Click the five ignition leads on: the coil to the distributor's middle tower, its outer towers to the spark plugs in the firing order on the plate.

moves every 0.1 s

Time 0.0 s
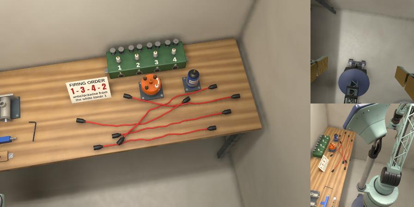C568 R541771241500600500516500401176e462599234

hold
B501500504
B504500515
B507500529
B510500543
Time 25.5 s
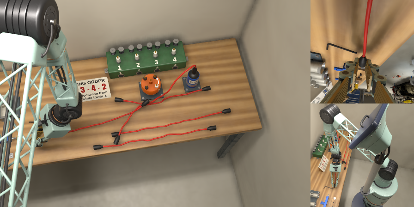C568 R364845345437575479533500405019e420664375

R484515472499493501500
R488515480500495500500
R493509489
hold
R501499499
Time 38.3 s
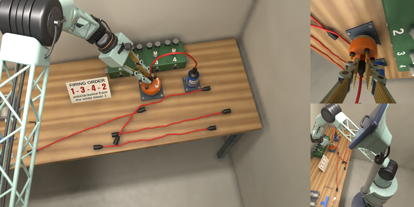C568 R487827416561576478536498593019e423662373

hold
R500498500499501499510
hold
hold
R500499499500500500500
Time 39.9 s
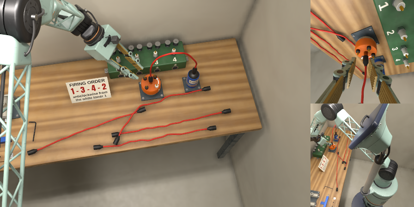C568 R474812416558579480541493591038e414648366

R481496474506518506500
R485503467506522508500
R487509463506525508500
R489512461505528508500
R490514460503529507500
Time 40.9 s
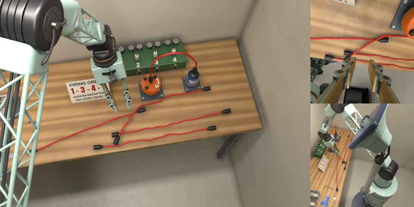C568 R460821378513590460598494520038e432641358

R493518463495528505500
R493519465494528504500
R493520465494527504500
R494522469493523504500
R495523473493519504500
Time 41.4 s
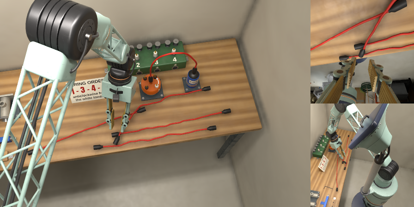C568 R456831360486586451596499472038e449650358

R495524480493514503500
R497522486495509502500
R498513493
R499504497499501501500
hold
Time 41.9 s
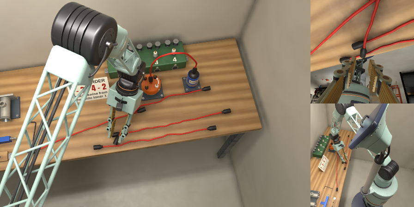C568 R454840353476581447591500458038e457661361

hold
hold
hold
R500508499498500501500
R499516498497500502500
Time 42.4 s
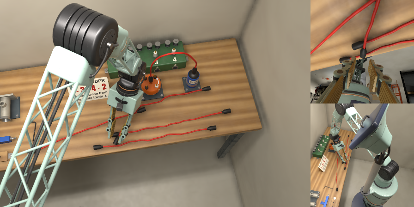C568 R454842353475580446591500458038e457662361

R499521497497500501500
R498518495
R498514496
R499510497
R499506498
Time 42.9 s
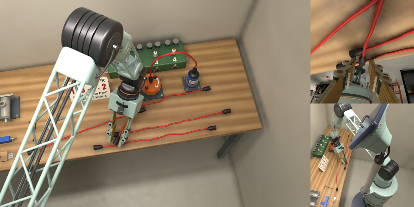C568 R453850351474579444591500458038e459671365

R499504499
hold
R500500500
R500500500500500500462
hold
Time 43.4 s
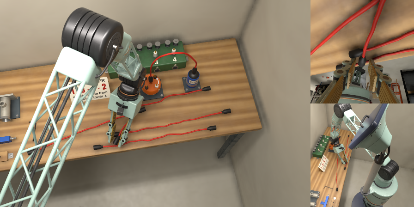C568 R453851351474579444591500458032e459671366

hold
hold
hold
hold
hold
hold
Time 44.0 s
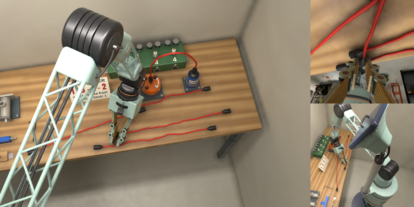C568 R453851351474579444591500458019e459672366

R500486503502497501500
R500473508505494502500
R500464517508489505500
R501464525509484507500
R502466532509480509500
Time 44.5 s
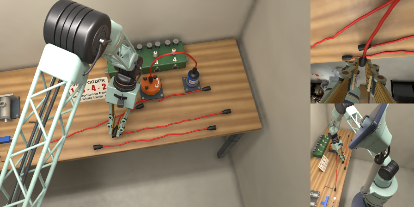C568 R454835359478584450597512478019e453657360

R502470536510478510500
R503473542511477511500
R504475546512477511500
R506477550512478510500
R507480553512479510500
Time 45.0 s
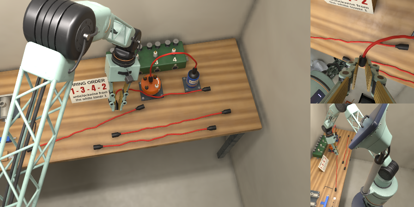C568 R456821384481590460592530524019e446648357

R510482557513479511500
R512484558513479512500
R516486559514480513500
R519490558515482514500
R523492555516483515500
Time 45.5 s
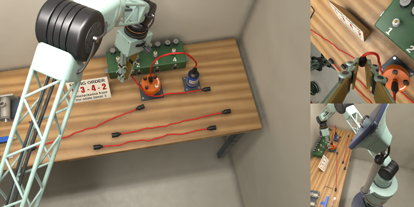C568 R465813414473592471567540563019e450654360

R526495551518484517500
R530497546520486518500
R532498543521488519500
R533498541523490520500
R536497541525491519500
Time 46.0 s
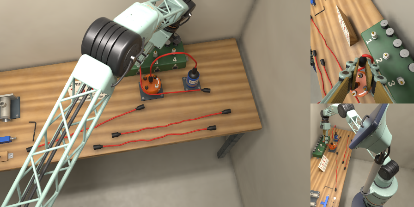C568 R482816432450585483535538586019e470677362

R537495543529494518500
R536492547532496517500
R496499500498501498500 B500500500
hold
hold
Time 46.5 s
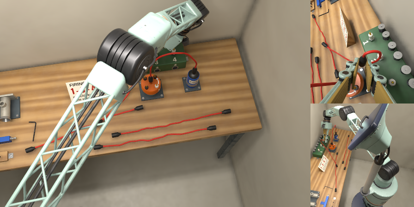C568 R485817434444581485527535590019e479689362

hold
hold
hold
hold
R500485500502501499500
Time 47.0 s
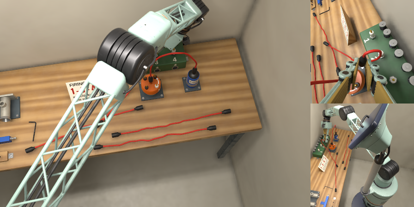C568 R486817434444581484527536589019e478689362

R502469501503500499500
R505462504506500500500
R507469508507500502500
R511481512509499506500
R516492516513498508500
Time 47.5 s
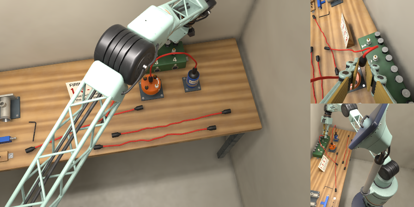C568 R490802438442581494524525594019e479678357

R521505521517498511500
R524512525519498512500
R522521523518499511500
R517526519515500509500
R511528512511500506500
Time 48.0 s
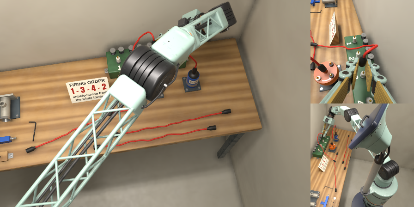C568 R501810449429570511517501599019e492700356

R505527506506501503500
R501518502
R501507500501501500500
hold
hold
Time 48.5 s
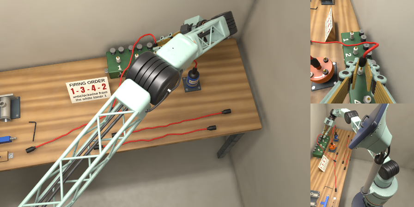C568 R502816450428567514518498598019e495708355

hold
R500500500
hold
hold
R500505501501499499500
R500511501502498498500
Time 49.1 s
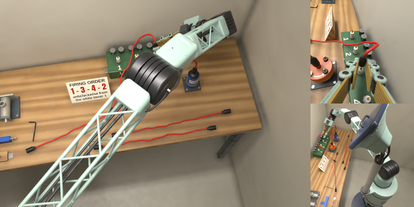C568 R502818450428568514516497599019e495708356

R500514501
R500513500
R500512500
R500512499
R500513500500500499500
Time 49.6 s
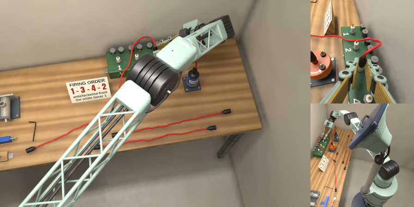C568 R502825450428568514516496599019e495713357

R499515500500500498500
R498517500500500497500
R497520500499500496500
R497518500499500496500
hold
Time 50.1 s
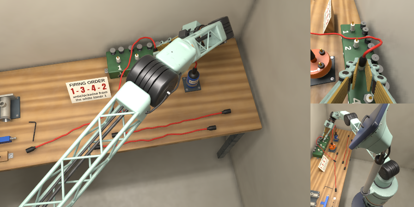C568 R502827450429569514515496599019e495715357

hold
R499511500499500498500
R500505500500500500500
R500501500
R500498500
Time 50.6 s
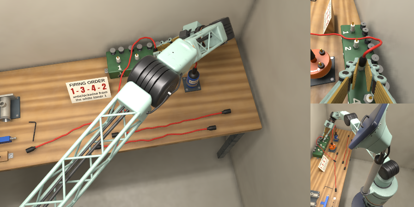C568 R502827450428568514516496599019e496715357

hold
R500498500
hold
hold
R500498500500500501511
hold
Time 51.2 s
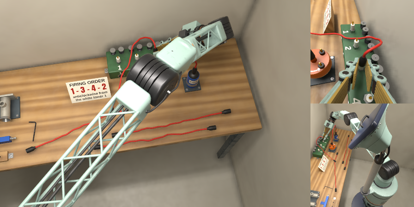C568 R502827450429569514516496599020e495714357

hold
hold
hold
hold
R507494499
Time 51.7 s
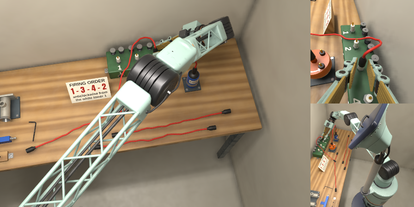C568 R502826450429569514516496599030e495714357

R513488497
R511485497
R504484499499500499508
R497480501496502498500
R492475501492505496500
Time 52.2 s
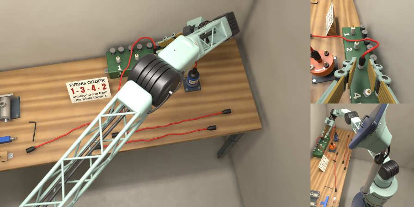C568 R505818449430570514517498599038e496709355

R491476499487509492500
R490480497484512490500
R489484494482514488500
R487489491480515487500
R483491487480515487500
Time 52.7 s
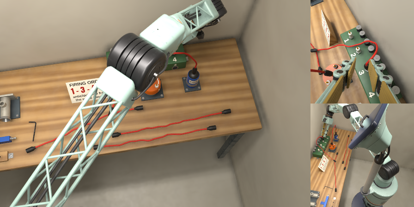C568 R499808447445583506542521588038e484684356

R479494484480515487500
R475497479480515486500
R471501475479515486500
R467506470479516487500
R466512466479516488500
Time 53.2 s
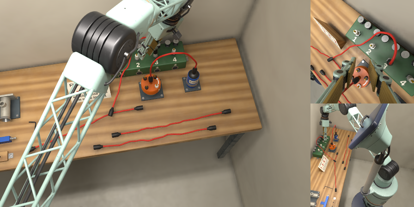C568 R485808435465593489572535560038e466665358

R465517462479517489500
R464521461480517489500
R464525460480517489500
R466526460480517489500
R469528462481518488500
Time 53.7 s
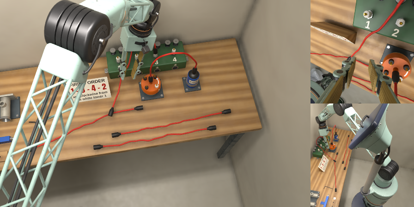C568 R466819414476591466593531519038e451661364

R470528464481518488500
R472528466482517488500
R475528468482516488500
R478525471484515489500
R481523476487512491500
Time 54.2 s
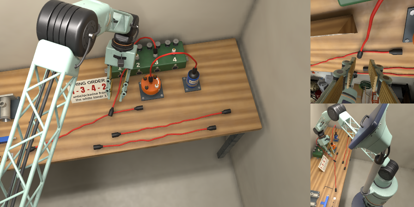C568 R452833396482582446598509481038e443672372

R485518480490508494500
R488515484492505496500
R493509491
hold
R500499499500500500500
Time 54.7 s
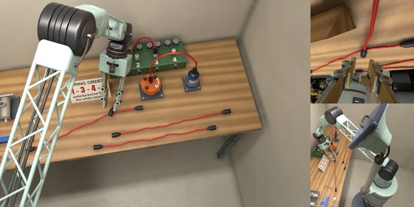C568 R446840389482577438596499472038e440679376

hold
R500500500
R501501500500500500492
R501506499498500501500
R500512497497499501500
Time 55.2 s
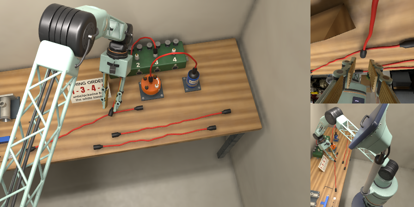C568 R446841389482575437596499472035e441680377

R499517496
R498518495499500500500
R499514496
R499511497
R499506498
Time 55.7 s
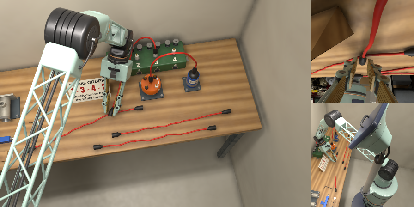C568 R446849386482574435596499472030e441688379

R500503499
hold
hold
R500500500500500500470
hold
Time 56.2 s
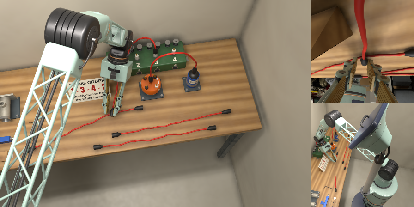C568 R446850386482574435596499472029e441688380

hold
hold
hold
hold
hold
hold
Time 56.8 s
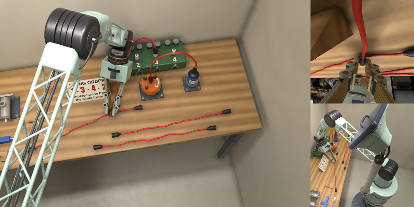C568 R446850386482574435596499472019e441688380

R502486502502497502500
R504471505505494504500
R507460510508490507500
R511458515510485510500
R515458519510481513500
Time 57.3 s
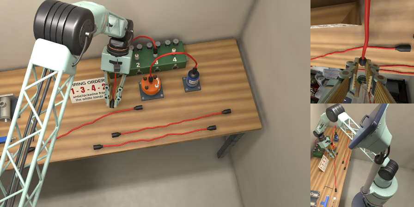C568 R450832391484580443599514492019e441672373

R517460521511480513500
R518463524512480514500
R520465525512479514500
R523467528513479514500
R525469531513480514500
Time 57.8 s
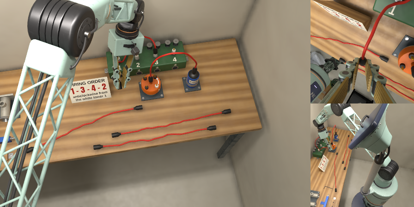C568 R461812405482588456586536536019e444657364

R529472531513481514500
R533476532514480514500
R535481531514480514500
R538485530514480514500
R540489526513479513500
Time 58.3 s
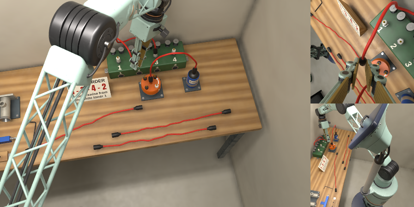C568 R480800422473591469554541574019e456658359

R540493522513478512500
R538498519513478512500
R535501515513478511500
R531504512512478511500
R526505508511477511500
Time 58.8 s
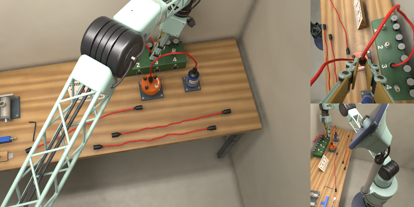C568 R499799430464590476508529595019e471672359

R522509504511477511500
R517512500510477511500
R511516497509477511500
R506520494507478512500
R499525490505481511500
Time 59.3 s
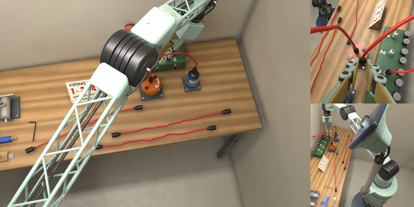C568 R505807429456586473462510592019e480689361

R493529487503485511500
R489526487500491508500
R489521490498496505500
R492512493498498502500
hold
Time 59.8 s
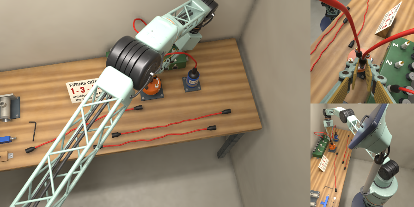C568 R501818424451580467450505587019e482699363

hold
hold
hold
hold
hold
R500506500
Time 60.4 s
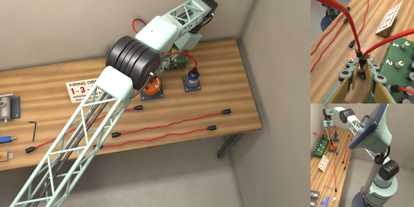C568 R501817424451581467450505587019e482699363

R501511500501500499500
R500514500
R500513500
R500513500
R500512500
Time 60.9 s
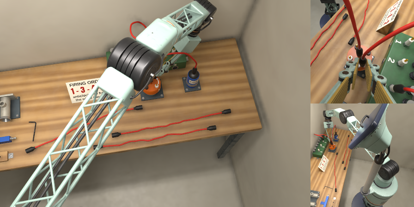C568 R501824424452581467450505587019e483703364

R500513500501500499500
R499514500501500498500
R499517499501500497500
R498521498502500497500
R499518498
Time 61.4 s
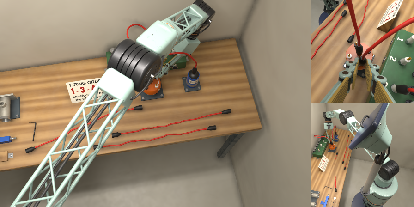C568 R501828424452582469450504587019e483704364

hold
R498518498500500496500
hold
hold
R500511499499500499500
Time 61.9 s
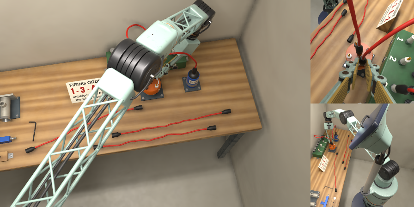C568 R501828424452582469450504587019e483703364

R501505500498500500500
R500501500
R500499499
R500498499
hold
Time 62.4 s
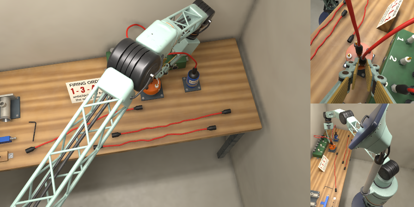C568 R501828424453582469450505587019e482703364

R501499500499500501500
hold
hold
R501498499500500500511
hold
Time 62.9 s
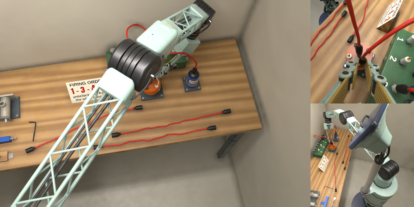C568 R501828424452582468451505587019e483704364

hold
R500500501
hold
hold
hold
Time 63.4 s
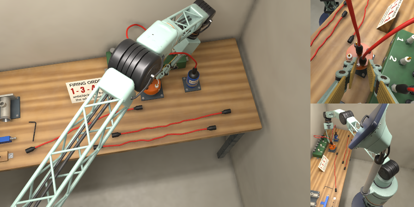C568 R501828424452582468450505587030e483705364

R505492503
R511482507500500500508
R516472512502502497500
R517467516503504494500
R512462516503507489500
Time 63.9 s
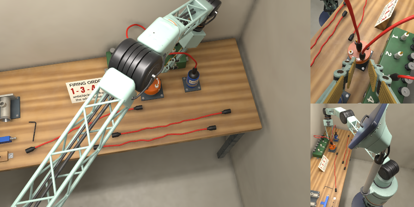C568 R507817428455584471453505588038e483701363

R504463515503509485500
R495464510502510483500
R490468507502510483500
R487472504502510483500
R484473502502510482500
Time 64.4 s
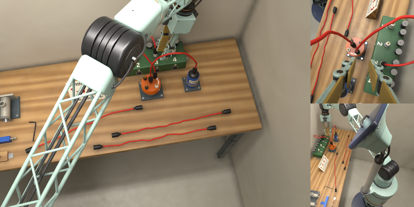C568 R505799434476595481474512596038e470669358

R481474500503510481500
R479476498504510481500
R476476494504509479500
R474478490505508478500
R471483486505506478500
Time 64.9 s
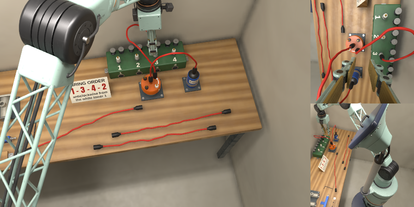C568 R493787431509599491496510599038e445637349

R473489481505503479500
R475499479504501481500
R477505477502499483500
R480513475501498485500
R482520475500497486500
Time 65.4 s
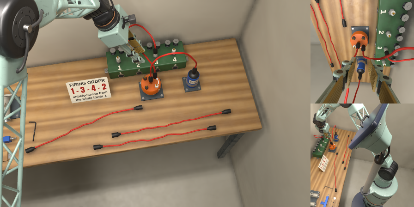C568 R479786420542591499500501600038e423623343

R485527474499496486500
R487532475498495487500
R490537476498496487500
R493540476499496488500
R495543477500496489500
